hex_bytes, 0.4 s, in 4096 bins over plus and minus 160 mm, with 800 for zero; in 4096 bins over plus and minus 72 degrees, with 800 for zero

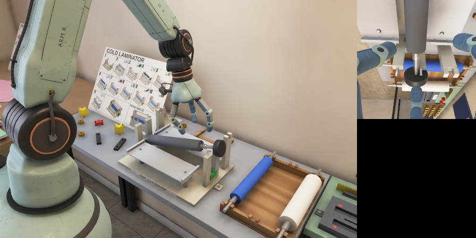R 43 465 777, 21 97 -15, 90 -13 42, 83, tips 0 -36 147, 49 28 146, -49 28 146. Base. Camera 644, 0 49 87, 100 0 0

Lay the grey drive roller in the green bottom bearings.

58198F7D47FE7FDC326B5800800800800800800800800800800800800
